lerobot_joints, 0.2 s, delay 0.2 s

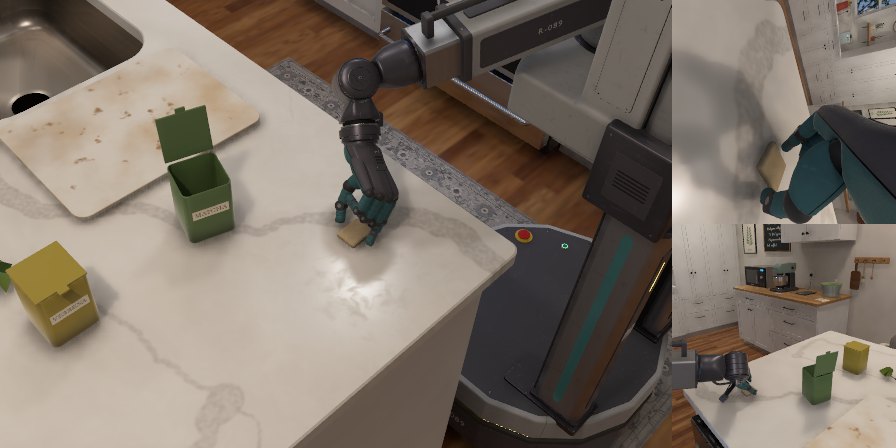R joints -69 81 47 49 -72 -136, 121 587 18, 0 56 -83, -100 -2 -1, 28, tips 15 15 122, 15 80 123, 6 36 87, -8 32 79, -18 32 71. Torso joints 693. Camera -459 1223 991, 47 -47 -75, -70 -72 2
{"j1.pos": -69.3, "j2.pos": 80.8, "j3.pos": 46.6, "j4.pos": 49.1, "j5.pos": -72.4, "j6.pos": -135.6, "grip.pos": 31, "thumb_x.pos": 14.7, "thumb_y.pos": 14.9, "thumb_z.pos": 122.1, "index_x.pos": 15.1, "index_y.pos": 80.5, "index_z.pos": 123.2, "middle_x.pos": 6.3, "middle_y.pos": 36.3, "middle_z.pos": 86.9, "ring_x.pos": -8.3, "ring_y.pos": 31.5, "ring_z.pos": 78.6, "little_x.pos": -18.2, "little_y.pos": 32.3, "little_z.pos": 70.5, "t1.pos": 692.8}

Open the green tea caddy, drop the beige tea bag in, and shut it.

{"j1.pos": -69.3, "j2.pos": 80.0, "j3.pos": 48.3, "j4.pos": 49.2, "j5.pos": -71.9, "j6.pos": -136.1, "grip.pos": 30, "thumb_x.pos": 14.8, "thumb_y.pos": 14.7, "thumb_z.pos": 122.1, "index_x.pos": 15.0, "index_y.pos": 79.7, "index_z.pos": 122.7, "middle_x.pos": 6.2, "middle_y.pos": 36.3, "middle_z.pos": 86.9, "ring_x.pos": -8.3, "ring_y.pos": 31.4, "ring_z.pos": 78.2, "little_x.pos": -17.7, "little_y.pos": 32.1, "little_z.pos": 70.0, "t1.pos": 692.7}
